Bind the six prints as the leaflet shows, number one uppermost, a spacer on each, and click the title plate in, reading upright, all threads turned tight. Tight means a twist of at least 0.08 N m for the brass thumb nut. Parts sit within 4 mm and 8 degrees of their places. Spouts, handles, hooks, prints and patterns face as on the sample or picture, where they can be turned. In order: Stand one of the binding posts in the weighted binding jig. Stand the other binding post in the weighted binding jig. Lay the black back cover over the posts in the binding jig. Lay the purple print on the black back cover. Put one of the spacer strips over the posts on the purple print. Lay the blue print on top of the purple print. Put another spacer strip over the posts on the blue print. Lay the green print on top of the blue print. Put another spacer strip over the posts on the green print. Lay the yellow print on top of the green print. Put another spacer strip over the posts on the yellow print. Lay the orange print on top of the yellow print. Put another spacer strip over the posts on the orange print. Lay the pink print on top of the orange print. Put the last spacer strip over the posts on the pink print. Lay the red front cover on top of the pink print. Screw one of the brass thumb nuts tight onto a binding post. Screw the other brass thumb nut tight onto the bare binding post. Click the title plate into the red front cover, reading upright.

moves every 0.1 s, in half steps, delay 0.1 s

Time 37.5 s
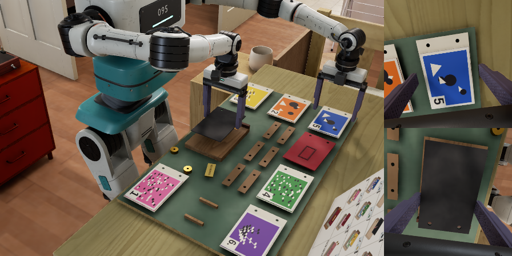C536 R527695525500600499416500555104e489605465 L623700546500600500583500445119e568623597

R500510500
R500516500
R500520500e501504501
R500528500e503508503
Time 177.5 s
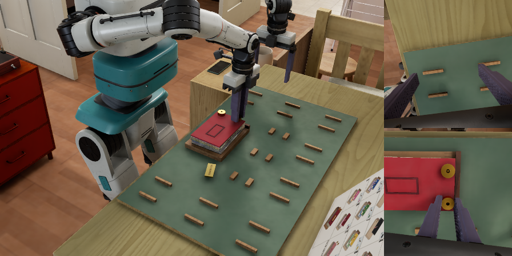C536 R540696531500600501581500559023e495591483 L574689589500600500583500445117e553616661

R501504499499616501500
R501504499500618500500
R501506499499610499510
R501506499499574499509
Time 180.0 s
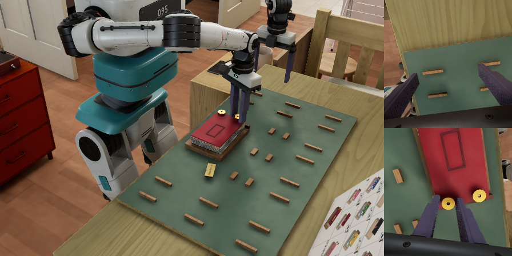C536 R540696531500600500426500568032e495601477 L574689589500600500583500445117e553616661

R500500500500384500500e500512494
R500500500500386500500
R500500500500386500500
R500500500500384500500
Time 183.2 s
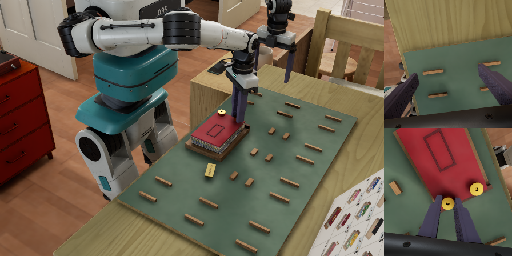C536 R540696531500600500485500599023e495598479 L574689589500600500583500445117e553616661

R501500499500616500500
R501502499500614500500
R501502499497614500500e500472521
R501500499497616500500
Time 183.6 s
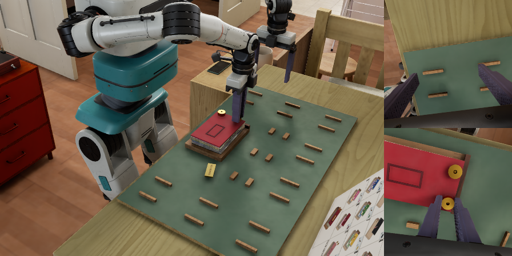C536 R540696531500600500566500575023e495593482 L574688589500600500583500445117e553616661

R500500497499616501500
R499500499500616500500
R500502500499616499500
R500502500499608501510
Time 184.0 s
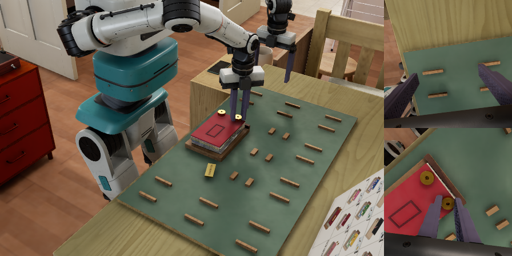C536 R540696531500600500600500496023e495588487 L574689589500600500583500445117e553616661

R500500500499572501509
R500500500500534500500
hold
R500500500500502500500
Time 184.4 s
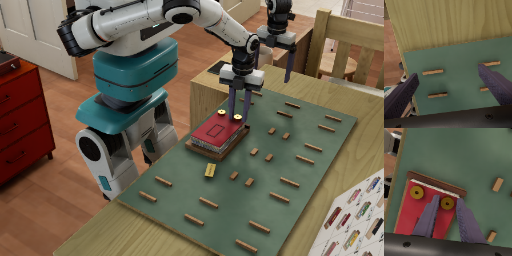C536 R540696531500600500592500462033e495585489 L574689589500600500583500445117e553616661

hold
hold
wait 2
R499500501500450500500
R499500501500402500500
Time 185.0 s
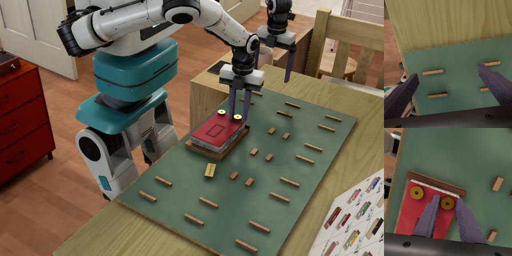C536 R540696531500600500597500476032e495586488 L574689589500600500583500445117e553616661

R500500500500386500500
R501500499500384500500
R500500500500384500500
R500500500500386500500
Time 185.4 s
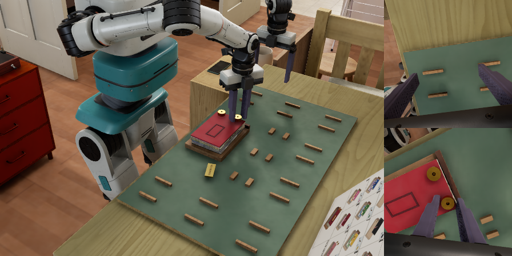C536 R540696531500600500580500559032e495592483 L574689589500600500583500445117e553616661

R500500500500384500500
R501500499500384500500e501520487
R500500500500386500500
R500500500500384500500
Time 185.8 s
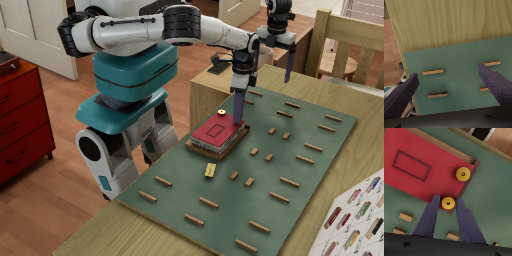C536 R540696531500600500506500600032e495597480 L574689589500600500583500445117e553616661

R500502500500384500500
R500502500500386500500
R500500500500384500500e498512490
R500498500501384501500
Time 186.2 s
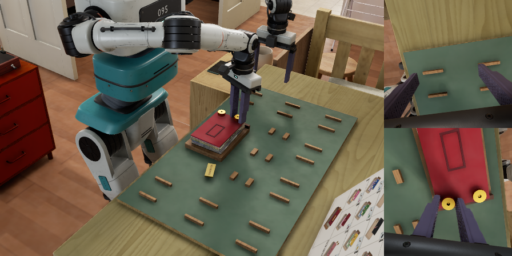C536 R540696531500600500427500568032e495601477 L574689589500600500583500445117e553616661

R499500501501384501500
R500502500500384500500
R500500500500384500500
R500500500500386500500
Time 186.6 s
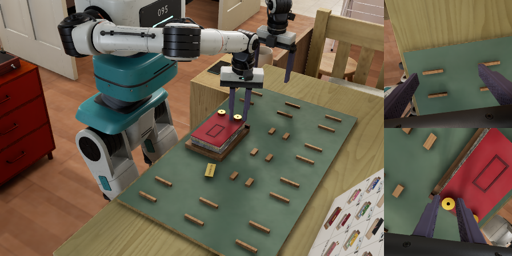C536 R540696531500600500401500486032e495605476 L574689589500600500583500445117e553616661

R500500500500386500500e498506496
R500502500500384500500
R500500500500384500500
R500500500500384500500
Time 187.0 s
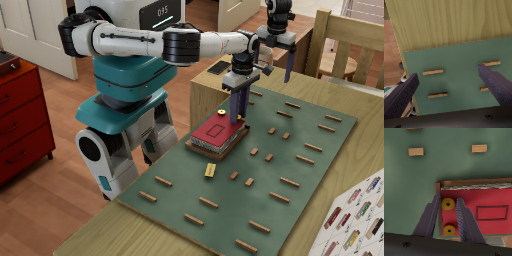C536 R540696531500600500438500421032e495607475 L574689589500600500583500445117e553616661

R500500500500384500500
R500500500500384500500
R500500500500384500500e500502500
R500500500500392500481
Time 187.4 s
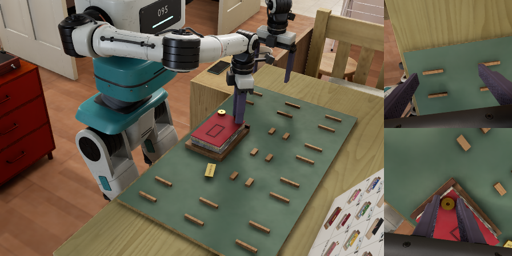C536 R540696531500600500532500405032e495609474 L574689589500600500583500445117e553616661

R500500500500428500500
R500500500500476500500
R501500499499538499500
R500500500499590499500
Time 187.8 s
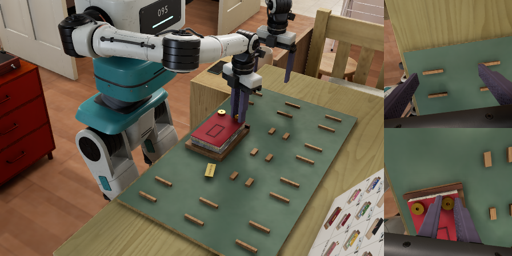C536 R540696531500600500550500413023e495610474 L574689589500600500583500445117e553616661

R501500499500612500500
R501500499500616500500
R500500500500616500500
R500500500500616500500e502484507
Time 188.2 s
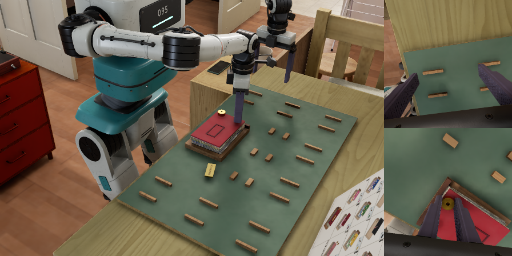C536 R540696531500600500466500406023e495609474 L574689589500600500583500445117e553616661

R500500500500616500500
R500500500500616500500
R500500500500614500500
R500500500500614500500
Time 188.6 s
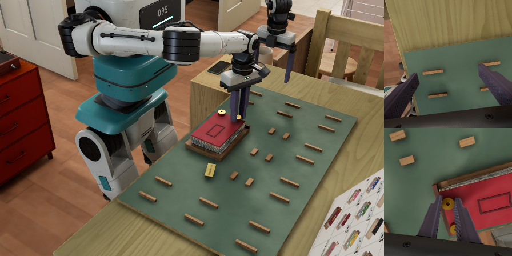C536 R540696531500600500406500466023e495606475 L574689589500600500583500445117e553616661

R500500500500616500500
R500500500500616500500e500480508
R500500500500616500500
R500500500499616499500
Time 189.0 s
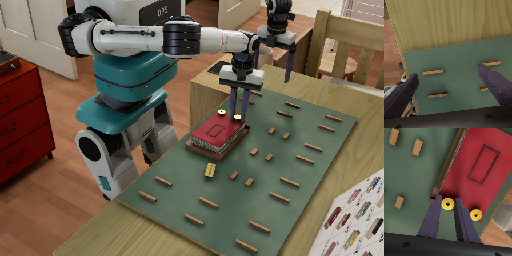C536 R540696531499600500414499551023e495602477 L574689589500600500583500445117e553616661

R500500500499616499500
R501500499500616500500
R503500500500616500500
R503500500500616500500
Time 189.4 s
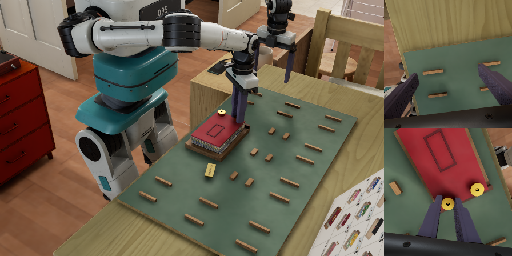C536 R540696531499600500485500599023e495599479 L574689589500600500583500445117e553616661

R501500499499616499500e499474516
R501500499499616499500
R501500499499616499500
R501500499499614499500
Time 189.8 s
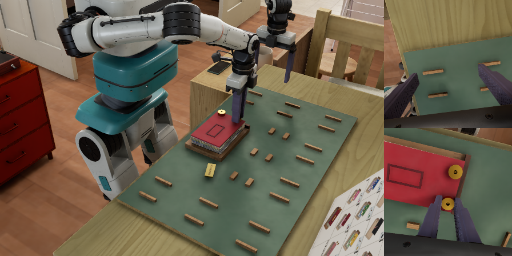C536 R540696531499600500558500581023e495595481 L574689589500600500583500445117e553616661

R501500499499614499500
R501500499499616499500
R501500499500616500500
R501500499500608500510
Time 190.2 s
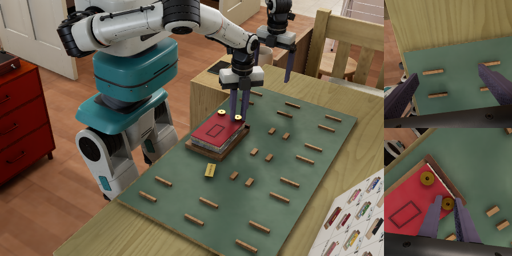C536 R540696531500600500600500507023e495590485 L574689589500600500583500445117e553616661

R501500499497574500509
R501500499497534500500
R501500499500510500500
hold
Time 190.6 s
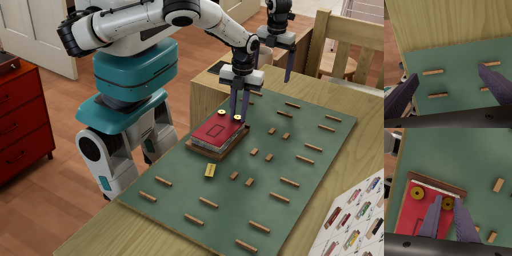C536 R540696531500600500593500462029e495587488 L574689589500600500583500445117e553616661

hold
hold
hold
hold
R499500501500452500500
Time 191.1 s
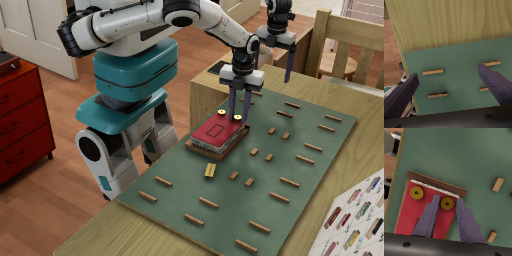C536 R540696531500600500593500462032e495587488 L574689589500600500583500445117e553616661

R499500501500402500500
R500500500500386500500
R501500499500386500500
R500500500500384500500e501518484
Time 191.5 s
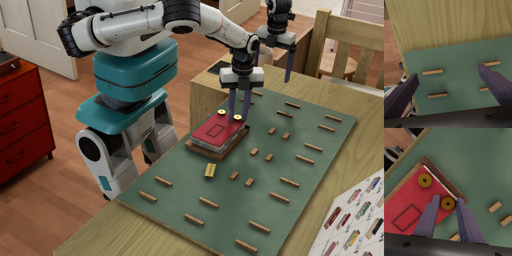C536 R540696531500600500598500519032e495591484 L574689589500600500583500445117e553616661

R500500500500384500500
R500500500500384500500
R500502500500386500500
R500500500501386499500
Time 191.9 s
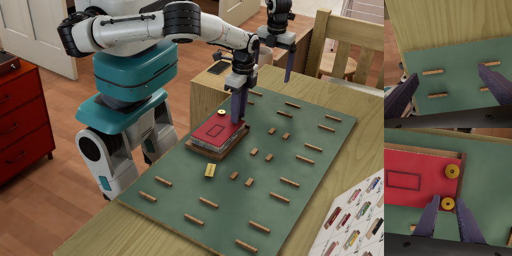C536 R540696531500600500538500593032e496597480 L574689589500600500583500445117e553616661

R500500500501384499500
R500500500500384500500
R501500501500384500500
R500500500500384500500e501512496
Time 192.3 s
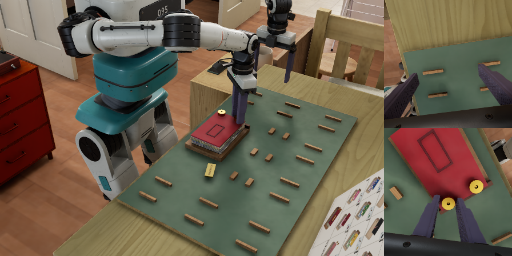C536 R540696531500600500453500588032e495601477 L574689589500600500583500445117e553616661

R500500500500384500500
R499500499500384500500
R500500500500386500500
R500500500500386500500
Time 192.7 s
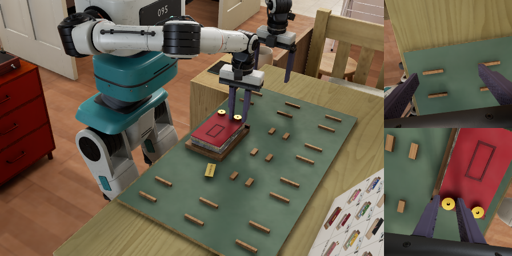C536 R540696531500600500402500519032e495604476 L574689589500600500583500445117e553616661

R500502500500384500500
R500500500500384500500
R500500500500384500500e501504501
R500500500500384500500
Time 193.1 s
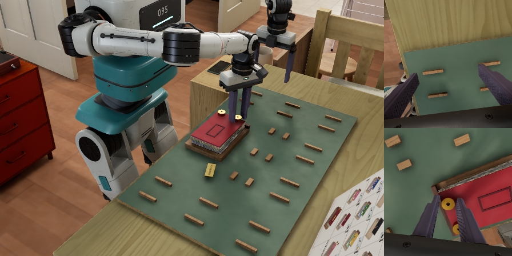C536 R540696531500600500423500437032e495607475 L574689589500600500583500445117e553616661

R500500500500384500500
R500500500500384500500
R500500500500386500500
R500500500500386500500
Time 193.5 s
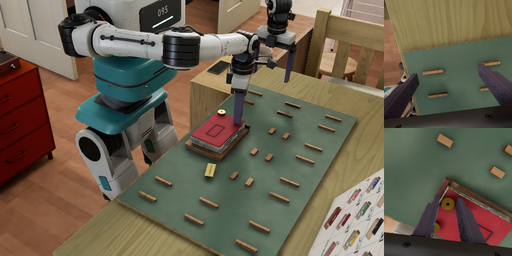C536 R540696531500600500500500400032e495610474 L574689589500600500583500445117e553616661

R500500500499392499481
R500500500499426499500
R500500500500474500500
R500500500500538500500
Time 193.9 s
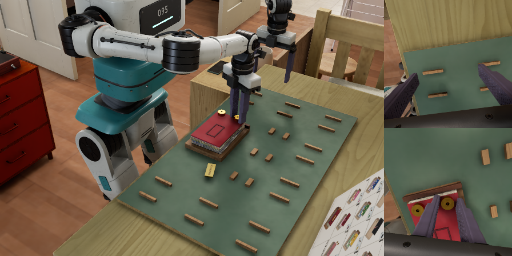C536 R540696531500600500560500420031e495611474 L574689589500600500583500445117e553616661

R500500500500592500500e500488503
R500500500500614500500
R500500500500616500500
R500500500500616500500
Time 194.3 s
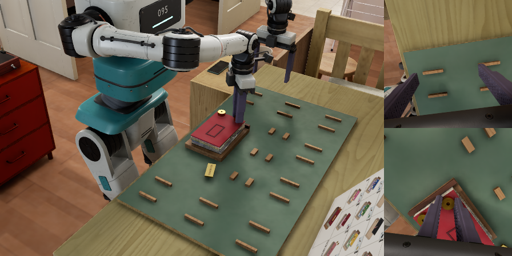C536 R540696531500600500498500400023e495609474 L574689589500600500583500445117e553616661

R500500500500616500500
R500500500500618500500e502486507
R500500500501618499500
R501500501501616499500
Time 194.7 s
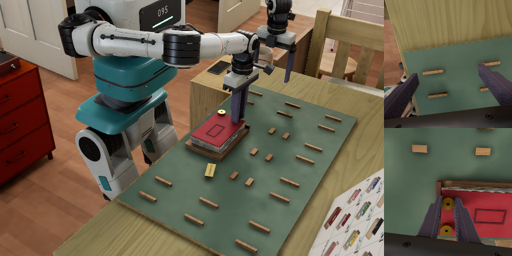C536 R540696531500600500421499439023e495606475 L574689589500600500583500445117e553616661

R501500501500616500500
R501500501500616500500
R503500500501616499500e500482506
R501500499500618497500
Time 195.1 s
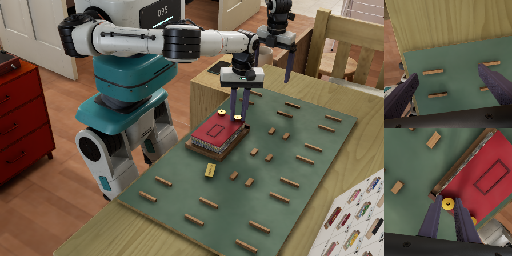C536 R540696531499600500403499522023e495604476 L574689589500600500583500445117e553616661

R501502499499618499500
R501502499499616499500
R501504499500616500500
R501506499499618499500
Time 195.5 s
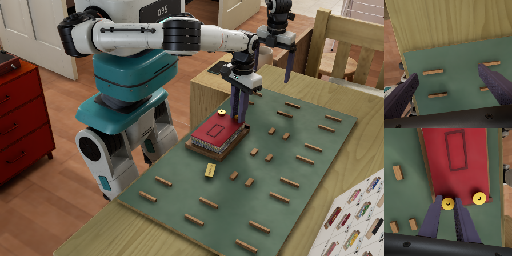C536 R540696531500600500456500590023e495601478 L574689589500600500583500445117e553616661

R501508499499618499500e501478514
R501508499499616499500e501476517
R501508499500616500500e502480518
R500508500500616500500
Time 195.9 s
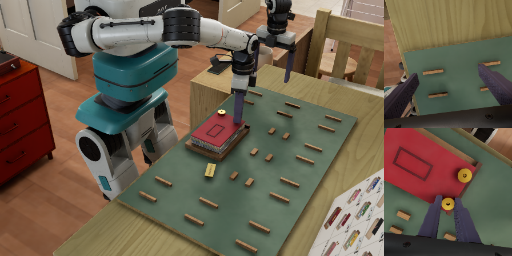C536 R540696531500600500542500591023e495596481 L574689589500600500583500445117e553616661

R500508500500616500500
R500508500499616501500
R500508500499618501500
R500508500500618500500
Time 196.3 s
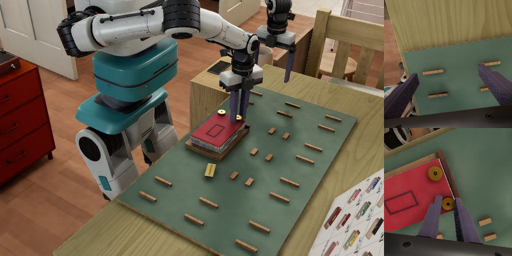C536 R540696531500600500594500535023e495592483 L574689589500600500583500445117e553616661

R500508500500608500500
R500508500500566500500
R500508500500524500500
hold
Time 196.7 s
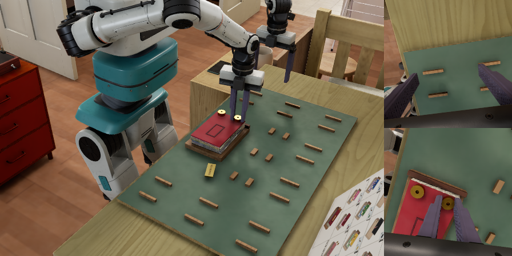C536 R540696531500600500593500462023e495588488 L574689589500600500583500445117e553616661

hold
R500508500500498500510
R500508500500498500509
hold
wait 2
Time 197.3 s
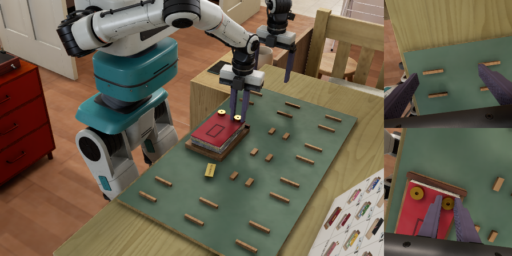C536 R540697531499600500592500462027e495588488 L574689589500600500583500445117e553616661

hold
R499498501500492500500
R500496500500450500500
R500494500501406499500
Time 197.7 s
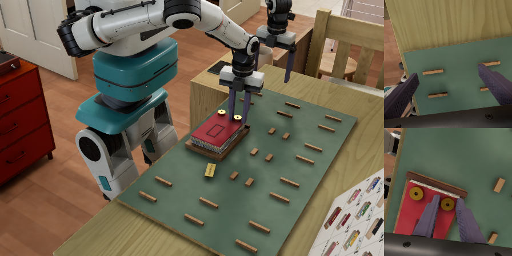C536 R540697531499600500595500469032e495589487 L574689589500600500583500445117e553616661

R500496500501388499500
R500498500500386500500
R500500500500386500500
R500500500500384500500
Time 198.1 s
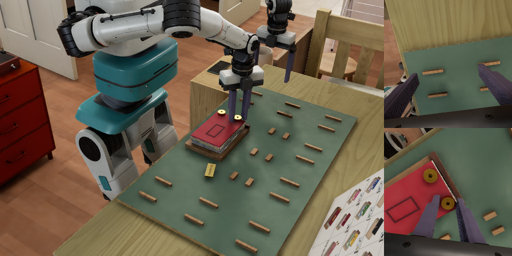C536 R540696531500600500587500550032e495594482 L574689589500600500583500445117e553616661

R500500500500384500500
R500500500500384500500
R500502500500384500500
R500502500500384500500e498512490
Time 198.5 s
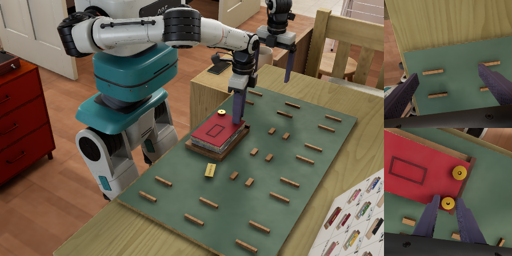C536 R540696531500600500516500599032e496599479 L574689589500600500583500445117e553616661

R500500500501386499500
R500500500500386500500
R500500500500384500500
R500500500500384500500
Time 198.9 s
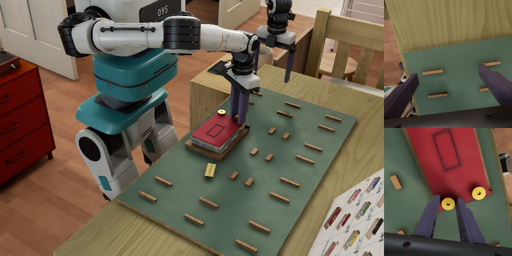C536 R540696531500600500443500582032e495602477 L574689589500600500583500445117e553616661

R500500500500384500500
R500500500500384500500
R501500499500384500500e500508497
R500500500500386500500
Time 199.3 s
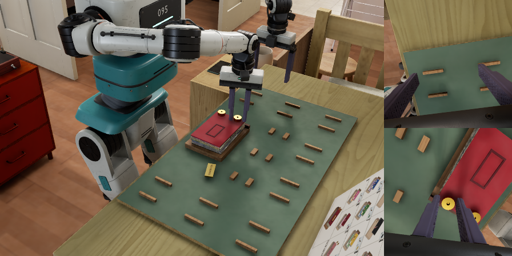C536 R540696531500600500400500497032e495606475 L574689589500600500583500445117e553616661

R500500500500386500500
R500502500500384500500
R500500500500384500500
R500500500500384500500
